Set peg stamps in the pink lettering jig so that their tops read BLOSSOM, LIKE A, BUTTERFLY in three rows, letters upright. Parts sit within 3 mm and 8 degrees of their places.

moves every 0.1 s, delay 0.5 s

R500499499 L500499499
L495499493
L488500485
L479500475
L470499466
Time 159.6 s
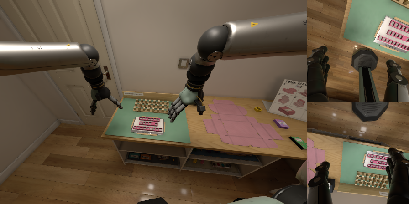C541 R536593335501600500401501485126t500425645i523574647m500574647r477574647e599505298 L430609360500600499599500515126t500576645i523426647m500426647r477426647e399519294 E491541

L466499462
L466500461
L470500466
L478499475
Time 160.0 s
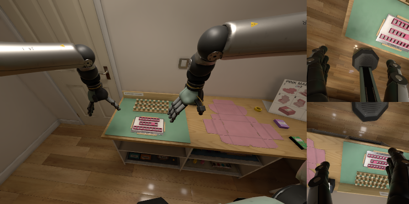C541 R536593335500600500401500485126t500425645i523574647m500574647r477574647e599505298 L425609354500600499599500515126t500576645i523426647m500426647r477426647e392518289 E491541

L488499484
L496499493
R501500499
hold
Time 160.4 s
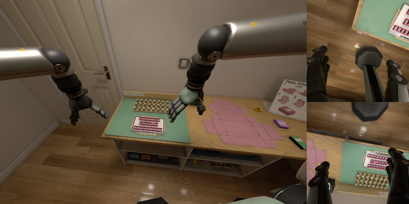C541 R536593335501600500401501485126t500425645i523574647m500574647r477574647e599505299 L413609340500600500599500515126t500576645i523426647m500426647r477426647e380519278 E491541

hold
hold
L500499498
hold
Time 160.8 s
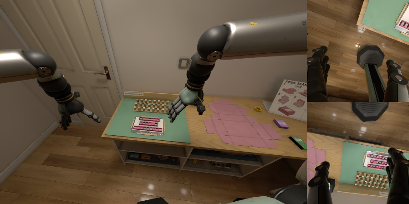C541 R536593335501600500401501485126t500425645i523574647m500574647r477574647e599505299 L408609335500600500599500515126t500576645i523426647m500426647r477426647e374520271 E491541

L500498498
hold
hold
hold
R500496499 L501497499e502495502
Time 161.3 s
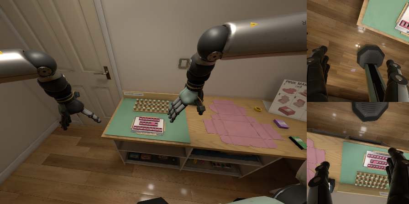C541 R536593335501600500401501485126t500425645i523574647m500574647r477574647e599505299 L408609335500600499599500515126t500576645i523426647m500426647r477426647e374520271 E491541

R500489499e499490501 L501490499e502488502
R501482499e499483501 L501481499e502482502
R501477498e499479501 L500476498e502479501
R501478498e499480501 L500477498e501479502
R500483499e498482503 L501483499e501482503
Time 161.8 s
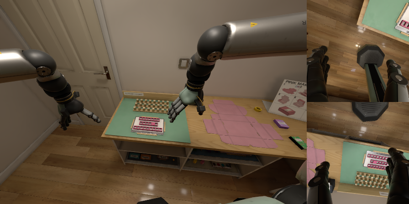C541 R536593335501600500401501485126t500425645i523574647m500574647r477574647e599505299 L408608334500600499599500515126t500576645i523426647m500426647r477426647e374520270 E491541

R500491499 L501492499e501490503
L500498499
hold
hold
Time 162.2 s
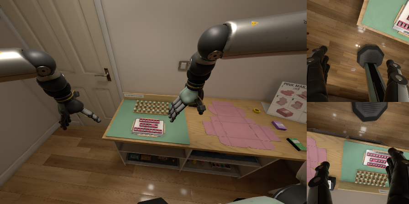C541 R536592335501600500401501485126t500425645i523574647m500574647r477574647e599504298 L408608334500600499599500515126t500576645i523426647m500426647r477426647e374518270 E491541

hold
hold
B504496495
B511489486
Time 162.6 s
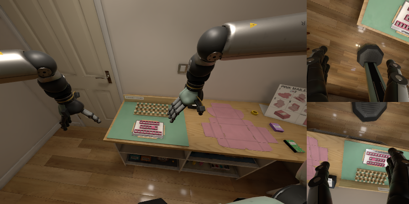C541 R536593335501600500401501485126t500425645i523574647m500574647r477574647e599505299 L408609334500600499599500515126t500576645i523426647m500426647r477426647e374519270 E491541

B520479474
B527470464
B534463455
B539458448
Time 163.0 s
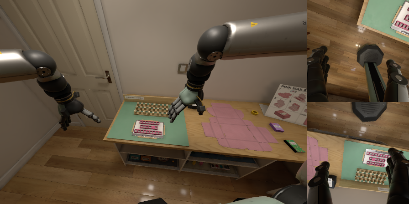C541 R536593335501600500401501485126t500425645i523574647m500574647r477574647e599505299 L408609334500600499599500515126t500576645i523426647m500426647r477426647e374519270 E491541

B541454444
B542453443
B541455444
B538458448
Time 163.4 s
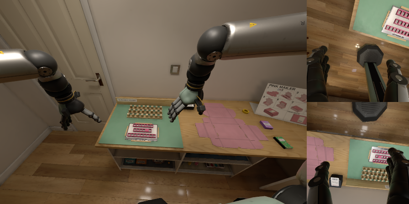C540 R537593336501600500401501485126t500425645i523574647m500574647r477574647e601505300 L409609336501600500599499515126t500576645i523426647m500426647r477426647e377519273 E491541

B532463455
B528469462
B520479473
B511489485
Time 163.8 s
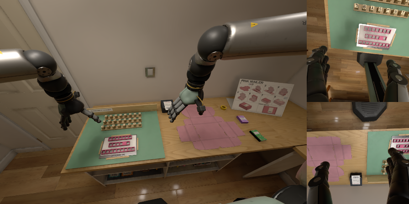C541 R536593335501600500401501485126t500425645i523574647m500574647r477574647e603505298 L408609334500600499599500515126t500576645i523426647m500426647r477426647e377519275 E491541

R495498496
hold
hold
hold
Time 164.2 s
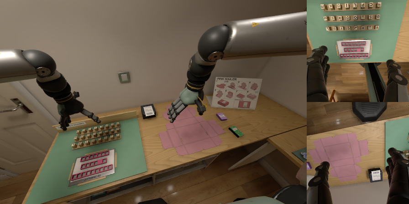C541 R536593334500600500401500485126t500425645i523574647m500574647r477574647e598505297 L408608334500600499599500515126t500576645i523426647m500426647r477426647e373519269 E491541

hold
hold
hold
hold
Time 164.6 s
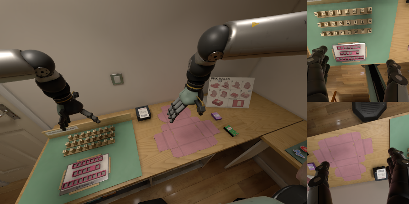C541 R535593334501600500401501485126t500425645i523574647m500574647r477574647e599505298 L407608334500600499599500515126t500576645i523426647m500426647r477426647e373519269 E491541

hold
hold
E505502
E526509
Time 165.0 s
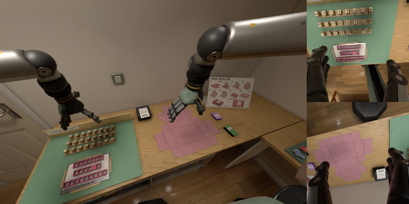C541 R536593335501600500401500485126t500425645i523574647m500574647r477574647e599505298 L408609334500600499599500515126t500576645i523426647m500426647r477426647e374519270 E491541

E558519
E589529
E608536
E609536
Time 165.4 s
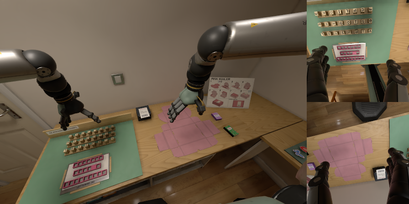C541 R536593335501600500401501485126t500425645i523574647m500574647r477574647e599505299 L408608335500600499599500515126t500576645i523426647m500426647r477426647e374519271 E491541

E590530
E556518
hold
hold
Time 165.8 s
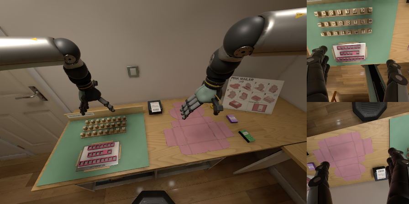C546 R561592322501600500401501511126t500425645i523574647m500574647r477574647e612504271 L437607354500600499599500489126t500576645i523426647m500426647r477426647e388518301 E506545

hold
hold
hold
hold
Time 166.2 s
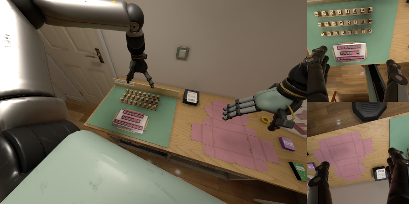C553 R588590295500600500411501545126t500425645i523574647m500574647r477574647e618502229 L484605369500600499589500455126t500576645i523426647m500426647r477426647e419516337 E527552

hold
Li500495498r500495498
Li500487494r500487494
Li500477487r500477487
hold
Li500485489r500485489
Li500492493r500492493
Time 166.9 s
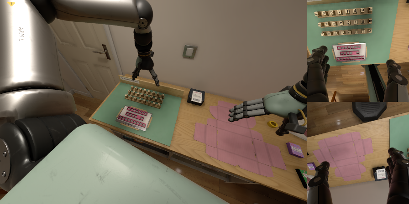C553 R589590293500600500412501547126t500425645i523574647m500574647r477574647e618502227 L486605369500600499588500453126t500576645i523426647m500426647r477426647e421516338 E528553

hold
hold
hold
L500500499500499500500
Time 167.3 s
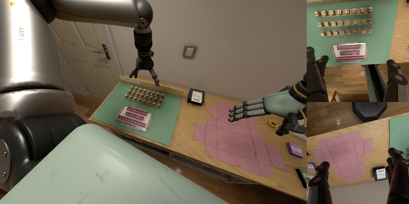C553 R589589293500600500412501547126t500425645i523574647m500574647r477574647e618502227 L486605369500600499588500453126t500576645i523404635m500426647r477404635e421516338 E528553

L500501499500497500500
L499502500500493500500
L499503501500489499500
L499505502499486499500
L499507503499483499500
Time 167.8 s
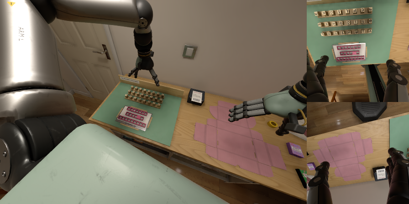C553 R589589293500600500412501547126t500425645i523574647m500574647r477574647e618502227 L486605369500600499588500453126t500576645i523398629m500426647r477398629e421516338 E528553

L498508503499479500500
L498509503499476500500e501505503
L497511503499473499500e501506503
L497512504499471499500e500509504
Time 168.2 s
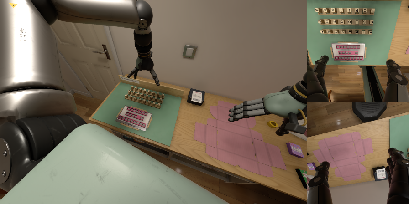C553 R589590293500600500412501547126t500425645i523574647m500574647r477574647e618502227 L486607370501600499594499465126t500576645i523398629m500426647r477398629e421518339 E528553

L496513505499469500500e500509504
L496513505498467500500
L496514505498465500500
L495516505498464500500e499512504
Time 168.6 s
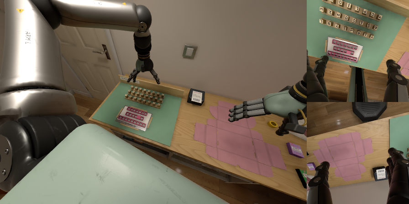C553 R589590293500600500412501547126t500425645i523574647m500574647r477574647e618502227 L485611372501600497600498498126t500576645i523398629m500426647r477398629e420520340 E528553

L494516505498463500500e498510503
L494516505498463501500e500511504
L494516505498463501500e500512504
L493516504498463501500e500513504
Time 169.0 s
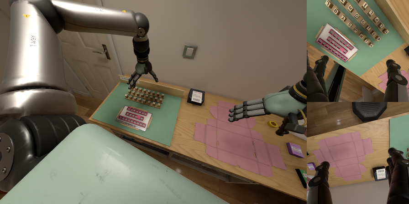C553 R589589293500600500412501547126t500425645i523574647m500574647r477574647e618502227 L484617374503600496589499545126t500576645i523398629m500426647r477398629e419525342 E528553

L492516504498464502500e499511503
L492515504498465502500e499511503
L492515503498466501500e498510502
L492514502498469501500e499509502
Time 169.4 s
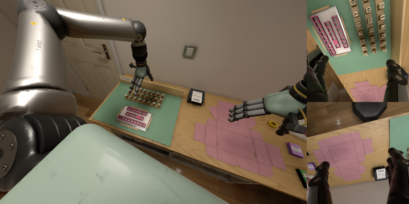C553 R589589293501600500412501547126t500425645i523574647m500574647r477574647e618502227 L482624377505600495552502585126t500576645i523398629m500426647r477398629e418530343 E528553

L492513502498471502500e500508502
L493511502498473502500
L494510502499476501500
L494509501499480501500
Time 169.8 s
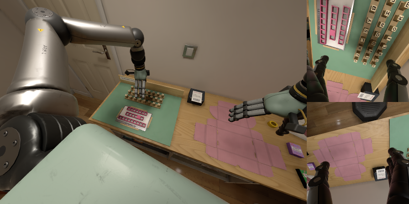C553 R589589293500600500412501547126t500425645i523574647m500574647r477574647e618502226 L478632379505600494500506600126t500576645i523398629m500426647r477398629e416535344 E528553

L495507500499484501500
L496505500500487501500e502502501
L497503500500490501500
L499501499500494500500
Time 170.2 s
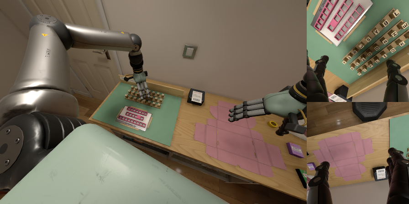C553 R589589293500600500412501547126t500425645i523574647m500574647r477574647e618502226 L475637381505600493462508592126t500576645i523398629m500426647r477398629e416537344 E528553

hold
hold
L500499499
hold
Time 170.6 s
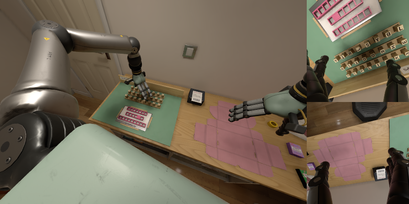C553 R589589293500600500412501547126t500425645i523574647m500574647r477574647e618502226 L473641381505600493438508578126t500576645i523398629m500426647r477398629e415540344 E528553

hold
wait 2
L501499499
hold
hold
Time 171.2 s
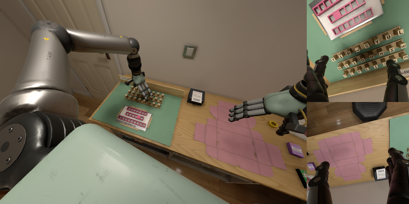C553 R589589293500600500412501547126t500425645i523574647m500574647r477574647e618501226 L473641382506600493435509576126t500576645i523398629m500426647r477398629e414540344 E528553

L498499502500499500500t500499500m500501500
L497499506500497500500t500496500m500504500
L495501510500495500500t500493500m500507500
L493502514500494500500t500491500m500509500
L492503517500493500500t500490500m500510500
L492504519500492500500t500491500m500511500
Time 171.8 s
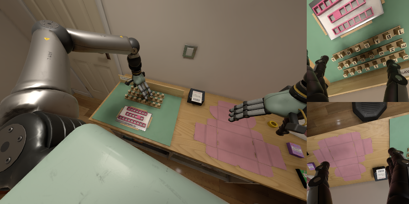C553 R589589293500600500412501547126t500425645i523574647m500574647r477574647e618501226 L473641382506600493435509576126t500575645i523398629m500426647r477398629e414540344 E528553

L492505519500491500500t500492500m500511500
L492506520501492500500t500494500m500511500
L491507519501492500500t500494499m500511499
L491507519500492501500t500494499m500511500
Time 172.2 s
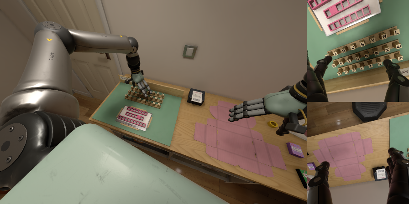C553 R589589293500600500412501547126t500425645i523574647m500574647r477574647e618501226 L470642388506600494428509569111t500565645i523398629m500437647r477398629e416541345 E528553

L492508519500492501500t500492499m500511500
L492510519500492500500t500492500m500511500
L491511519501492500500t500491500m500512500
L491511520501492500500t500491500m500512500
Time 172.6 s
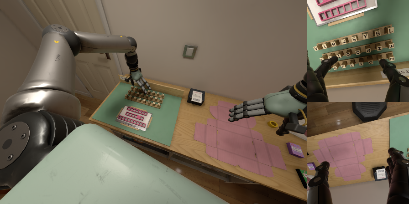C553 R589589293500600500412501547126t500425645i523574647m500574647r477574647e618501226 L466646398507600494420509559089t500557646i523398629m500451647r477398629e419544347 E528553

L492512519500492500500t500491500m500512500
L492513518500492500500t500491500m500511500
L493513517501492500500t500490500m500505500
L494514514501493500500t500489500m500505500
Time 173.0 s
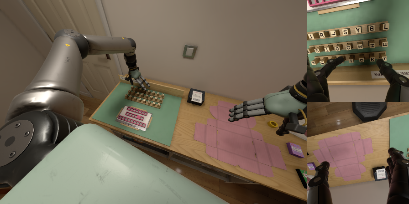C553 R589589293500600500412501547126t500425645i523574647m500574647r477574647e618501226 L462650407507600495413509549067t500549645i523398629m500464647r477398629e425548349 E528553

L496515509501496500500t500489500
L497516506501498500500t500488500
L498514502t500497500m500502500
L500509499500499500500t500492498i500502502m500514496r500502502
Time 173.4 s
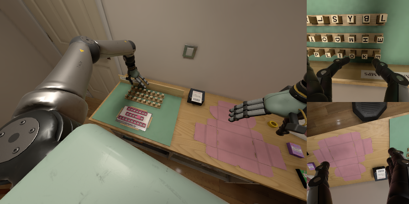C553 R589589293501600500412501547126t500425645i523574647m500574647r477574647e618501226 L459656415508600496408509538044t500539645i523398629m500477647r477398629e433555351 E528553

L500504498t500498500i500499500m500501500r500499500
Lt500495500m500497501
hold
hold
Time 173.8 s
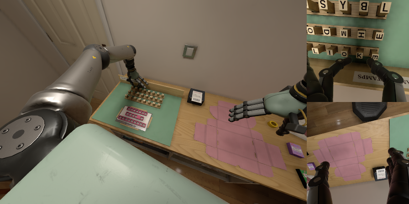C553 R589589293501600500412501547126t500425645i523574647m500574647r477574647e618501226 L457663419508600496406509534031t500528645i523398629m500479647r477398629e438560351 E528553

hold
hold
L499507498
L499514499t500498500m500502500
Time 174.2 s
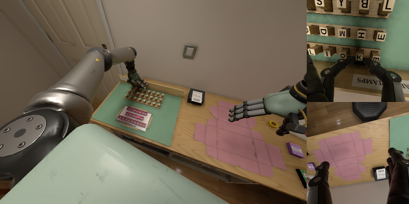C553 R589589293500600500412501547126t500425645i523574647m500574647r477574647e618501226 L458665419508600496406509533024t500524645i523398629m500482646r477398629e440563351 E528553

L499513498t500495500m500506500
L500507498
L500503498501500500500t500495500m500506500
Lt500495500m500503500
Lt500498499i500499499m500505498r500499499
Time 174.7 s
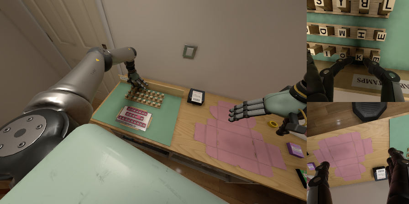C553 R589589293500600500412501547126t500425645i523574647m500574647r477574647e618501226 L457668419508600496406509533024t500522645i523399630m500480647r477399630e442566351 E528553

Lt500495498i500501501m500511496r500501501
L500498498t500493496i500505504m500515493r500505504
L500492498t500492497i500507506m500513494r500507506
L500484497t500491497i500507505m500514495r500507505
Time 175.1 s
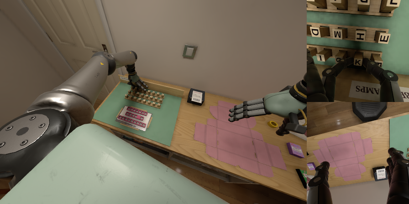C553 R589589293500600500412501547126t500425645i523574647m500574647r477574647e618501226 L457671419508600497406509533015t500518645i523399630m500485647r477399630e442567351 E528553

L499476497i500506505m500513495r500506505
L499471496i500507505r500507505
L502476488i500507504r500507504
L503485479i500504502r500504502
